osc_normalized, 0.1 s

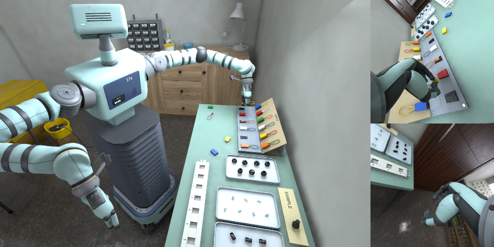R 505 -359 163, 0 0 -100, 98 -17 0, 16, tips 14 19 91, 14 60 92, 5 36 62. L 477 522 74, -10 7 -99, -72 69 13, 0, tips 14 -29 90, 16 -46 92, 5 -36 59. Base. Camera 846 -397 688, -53 58 -62, 77 64 -6

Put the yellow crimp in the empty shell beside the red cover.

[0.000, 0.000, 0.000, 0.000, 0.000, 0.000, 0.58, 0.000, 0.000, 0.000, 0.000, 0.000, 0.000, 0.000, 0.000, 0.000, -0.016, 0.049, -0.047, 0.033, -0.034, -0.074, 0.99, 0.000, 0.000, 0.000, 0.000, 0.000, 0.000, 0.000, 0.000, 0.000, 0.000, 0.000, 0.000]
